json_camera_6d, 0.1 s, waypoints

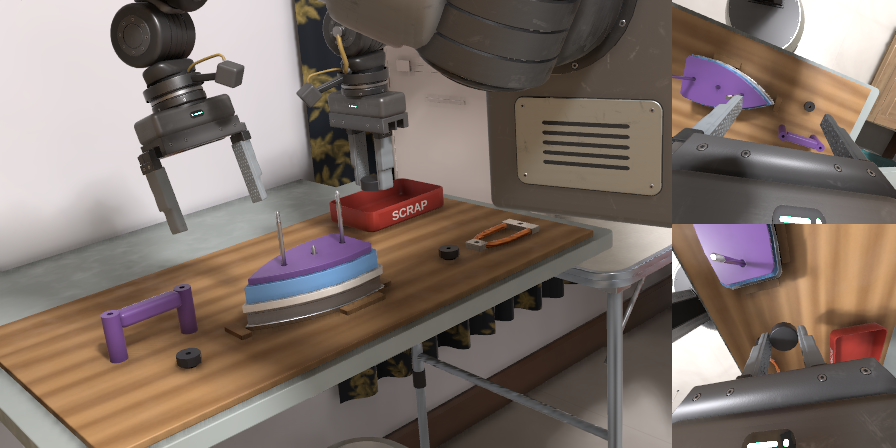R 52 -64 1205, 11 94 31, -64 -17 75, 37. L -136 -20 997, 34 94 9, -68 31 -67, 110. Base. Camera 1237, -10 -94 -31
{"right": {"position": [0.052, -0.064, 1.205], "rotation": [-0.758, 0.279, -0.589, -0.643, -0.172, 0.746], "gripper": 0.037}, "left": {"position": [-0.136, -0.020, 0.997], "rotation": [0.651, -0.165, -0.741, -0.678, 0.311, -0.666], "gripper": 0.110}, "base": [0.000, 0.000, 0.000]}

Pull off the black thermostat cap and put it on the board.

{"right": {"position": [0.082, -0.039, 1.249], "rotation": [-0.752, 0.282, -0.596, -0.650, -0.168, 0.741], "gripper": 0.000}, "left": {"position": [-0.131, -0.032, 1.003], "rotation": [0.290, 0.107, -0.951, -0.944, 0.196, -0.266], "gripper": 0.110}, "base": [0.000, 0.000, 0.000]}
